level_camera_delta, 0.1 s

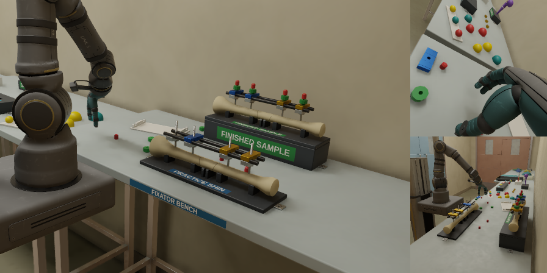R -315 356 1191, 1 100 0, -37 0 93, 62, tips 12 2 105, 20 76 105, 5 77 106. Base. Camera 423, 2 31 95, 100 -7 0

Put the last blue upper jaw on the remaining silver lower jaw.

R453510502499477501501t500500500i500500500m500500500 B500500500
